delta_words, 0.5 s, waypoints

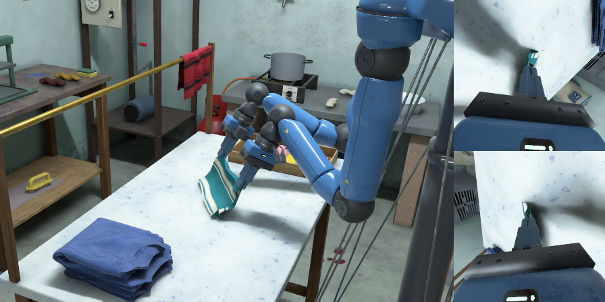R 17 653 1506, -45 89 -12, 86 46 23, 2. L 74 653 1298, -45 88 -13, -85 -47 -23, 2. Base. Camera 759, 2 39 92, 100 -5 0

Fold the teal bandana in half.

R right 36 down 31 away 9 tipaway 0 close 2 L right 36 down 30 away 10 tipaway 0 close 2 B500500500
